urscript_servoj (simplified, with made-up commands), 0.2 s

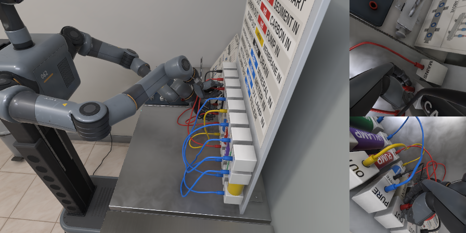R joints 79 28 -71 80 53 -53 -126, 752 91 274, 89 43 -15, -18 3 -98, 16, tips 16 31 123, 25 65 125, 6 63 125, -14 63 121. L joints 44 40 -58 82 27 -53 -151, 752 166 78, 91 -32 -26, 14 -36 92, 17, tips 17 -31 123, 25 -66 125, 6 -64 124, -14 -65 121. Torso joints 766. Base. Camera 661 -669 791, -10 74 -67, 99 10 -3
right: servoj([1.3798, 0.4941, -1.2453, 1.3937, 0.9206, -0.9320, -2.1917])
right: rq_move(212)
right: set_thumb([0.016, 0.031, 0.123])
right: set_index([0.025, 0.065, 0.125])
right: set_middle([0.006, 0.063, 0.125])
right: set_ring([-0.014, 0.063, 0.121])
left: servoj([0.7699, 0.6912, -1.0037, 1.4225, 0.4690, -0.9173, -2.6413])
left: rq_move(210)
left: set_thumb([0.017, -0.031, 0.123])
left: set_index([0.025, -0.066, 0.125])
left: set_middle([0.006, -0.064, 0.124])
left: set_ring([-0.014, -0.065, 0.121])
set_torso([0.766])
set_base([0.000, 0.000, 0.0000])

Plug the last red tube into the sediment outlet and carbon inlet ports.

right: servoj([1.3690, 0.5183, -1.2429, 1.4394, 0.9070, -0.9448, -2.1721])
right: rq_move(171)
right: set_thumb([0.017, 0.022, 0.124])
right: set_index([0.026, 0.071, 0.124])
right: set_middle([0.006, 0.071, 0.124])
right: set_ring([-0.015, 0.073, 0.120])
left: servoj([0.7605, 0.7059, -1.0005, 1.4452, 0.4688, -0.9231, -2.6382])
left: rq_move(167)
left: set_thumb([0.017, -0.022, 0.123])
left: set_index([0.026, -0.070, 0.125])
left: set_middle([0.006, -0.072, 0.124])
left: set_ring([-0.015, -0.071, 0.121])
set_base([0.000, 0.000, 0.0001])
